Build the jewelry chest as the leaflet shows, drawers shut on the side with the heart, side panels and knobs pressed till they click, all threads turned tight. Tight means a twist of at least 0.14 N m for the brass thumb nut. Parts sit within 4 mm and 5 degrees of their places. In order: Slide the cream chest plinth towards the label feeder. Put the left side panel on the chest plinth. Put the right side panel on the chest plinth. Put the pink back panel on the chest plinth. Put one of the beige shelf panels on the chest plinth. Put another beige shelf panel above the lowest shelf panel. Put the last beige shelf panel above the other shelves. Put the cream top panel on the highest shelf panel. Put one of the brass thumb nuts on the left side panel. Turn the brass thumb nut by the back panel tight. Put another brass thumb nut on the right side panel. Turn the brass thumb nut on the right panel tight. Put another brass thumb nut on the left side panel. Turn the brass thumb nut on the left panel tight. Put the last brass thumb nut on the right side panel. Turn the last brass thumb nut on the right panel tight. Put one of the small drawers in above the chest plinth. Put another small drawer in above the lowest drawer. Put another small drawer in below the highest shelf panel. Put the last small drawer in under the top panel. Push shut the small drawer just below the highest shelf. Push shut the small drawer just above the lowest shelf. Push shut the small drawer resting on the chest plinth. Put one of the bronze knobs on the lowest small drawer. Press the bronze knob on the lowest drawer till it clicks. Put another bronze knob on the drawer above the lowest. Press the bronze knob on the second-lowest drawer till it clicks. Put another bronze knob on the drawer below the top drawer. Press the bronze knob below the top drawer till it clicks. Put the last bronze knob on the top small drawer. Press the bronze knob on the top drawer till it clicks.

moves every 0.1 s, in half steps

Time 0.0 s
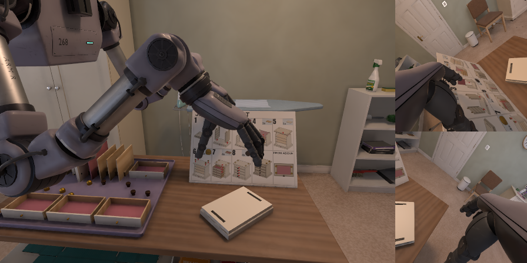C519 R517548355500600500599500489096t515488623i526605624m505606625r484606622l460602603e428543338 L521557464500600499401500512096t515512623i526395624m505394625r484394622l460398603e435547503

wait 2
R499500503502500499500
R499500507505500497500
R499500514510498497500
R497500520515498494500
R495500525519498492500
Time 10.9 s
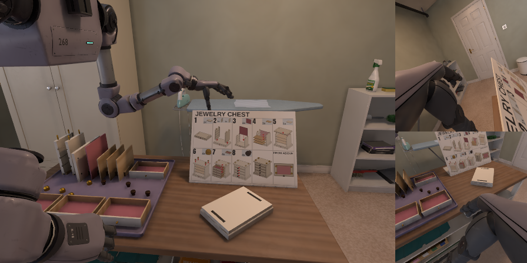C519 R440585334450579536577521560096t515488623i526605624m505606625r484606622l460602603e377501292 L526554494546588493414543473096t515512623i526395624m505394625r484394622l460398603e408553493

L482528492517528532500
L481522490515528528500
L480518488513528525500
L481512490511526521500
L482510492508522519500
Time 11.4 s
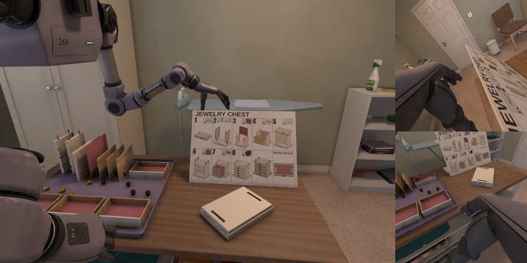C519 R440585334450579536577521560096t515488623i526605624m505606625r484606622l460602603e377501293 L520560491522598497402522501096t515512623i526395624m505394625r484394622l460398603e413552498

L486508494507520517500
L488506495507518512500
L491504496504512507500
L494502497503508505500
L496502497
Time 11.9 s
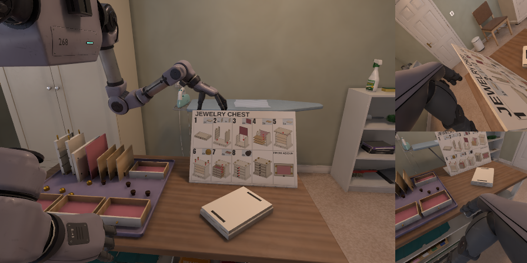C519 R440585334450579536577521560096t515488623i526605624m505606625r484606622l460602603e377501293 L517562490512599500402512515096t515512623i526395624m505394625r484394622l460398603e415551500

hold
hold
hold
hold
R500500500501500502500 L501500502
hold
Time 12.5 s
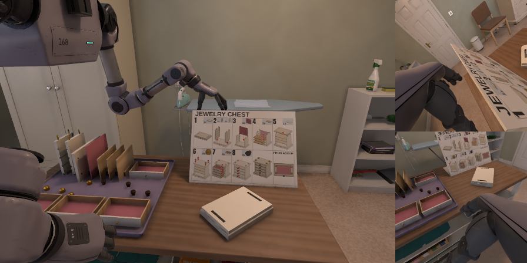C519 R440585334450579536577521560096t515488623i526605624m505606625r484606622l460602603e377501293 L517562490511599500402511516096t515512623i526395624m505394625r484394622l460398603e415551500

R500500500
hold
hold
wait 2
Rt500497499i501505498m500502499
Rt500488495i502515492m500510495r499505497l500502499
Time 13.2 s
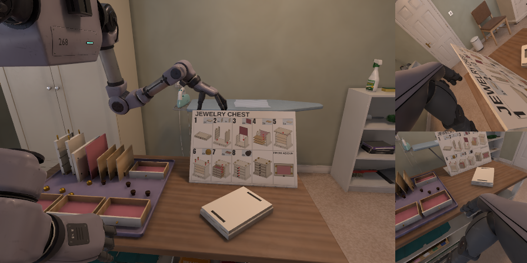C519 R440585334450578537577521560096t515486623i526608623m505608625r484606622l460602603e377501293 L517562490511599500402511516096t515512623i526395624m505394625r484394622l460398603e415551500

Rt500480489i502521486m500518488r499511494l498509494
Rt500479486i502521483m500519486r498519487l496517486
Rt500486489m500517486r498518486l496518483
Rt500493494i501507492m500509492
Rt500497497m500505495r499507493l499505494
